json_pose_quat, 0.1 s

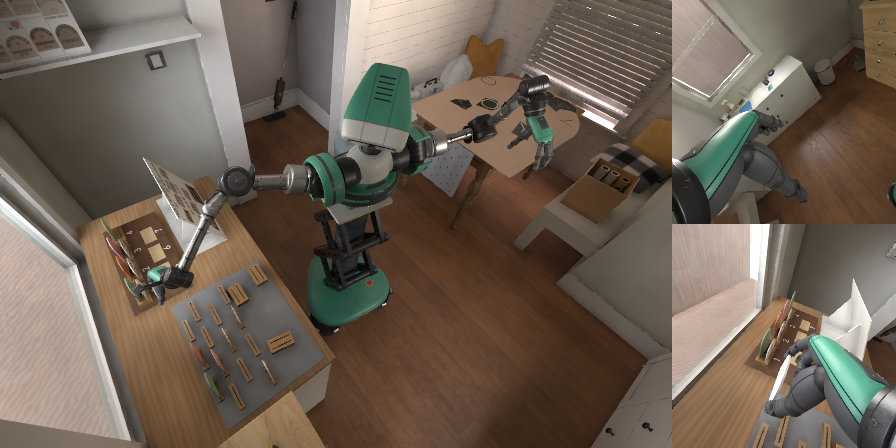R 51 -856 227, 2 -39 -92, -99 -16 4, 49, tips 15 2 125, 15 89 125, 6 44 66, -10 42 59, -22 40 54. L 343 392 591, 0 0 -100, -100 0 0, 96, tips 15 12 123, 21 -106 124, 4 -106 125, -13 -107 122, -28 -104 102. Base. Camera 742 -617 1268, -51 35 -79, 49 87 6
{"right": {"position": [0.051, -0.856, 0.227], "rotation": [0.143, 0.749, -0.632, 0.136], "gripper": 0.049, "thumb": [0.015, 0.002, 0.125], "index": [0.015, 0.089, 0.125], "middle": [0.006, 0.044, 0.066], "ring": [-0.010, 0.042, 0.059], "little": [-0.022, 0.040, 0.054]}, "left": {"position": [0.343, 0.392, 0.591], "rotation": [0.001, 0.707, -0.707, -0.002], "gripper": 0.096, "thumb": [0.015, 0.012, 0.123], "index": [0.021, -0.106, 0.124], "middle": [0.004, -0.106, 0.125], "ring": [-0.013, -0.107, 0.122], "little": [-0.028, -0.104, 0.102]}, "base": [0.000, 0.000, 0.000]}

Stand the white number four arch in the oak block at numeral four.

{"right": {"position": [0.051, -0.855, 0.227], "gripper": 0.034, "thumb": [0.015, 0.008, 0.125], "index": [0.015, 0.083, 0.126], "ring": [-0.010, 0.041, 0.059]}, "left": {"position": [0.343, 0.393, 0.591], "rotation": [0.001, 0.707, -0.707, -0.001]}, "base": [-0.038, -0.025, -0.035]}
